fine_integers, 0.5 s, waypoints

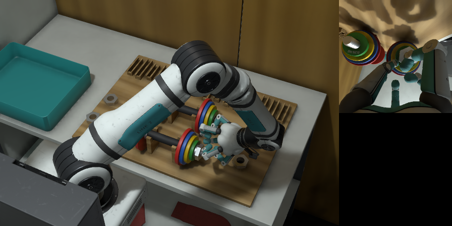R 486 -136 110, 8 80 -59, -76 44 48, 20, tips 0 0 146, 25 -8 108, 16 22 108, -16 22 108, -26 -9 109. Base. Camera -482 -537 1354, 60 33 -73, 45 -89 -3
48593,-13633,10976,-9853,22625,10824,2032,0,16,14630,2543,-805,10825,1618,2182,10845,-1605,2190,10788,-2550,-864,10874,0,0,0

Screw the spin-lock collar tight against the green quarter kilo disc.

47774,-13322,9211,-10082,22574,10858,2033,0,-77,14699,2564,-864,10905,1558,2214,10776,-1613,2195,10780,-2628,-831,10953,-3,5,3
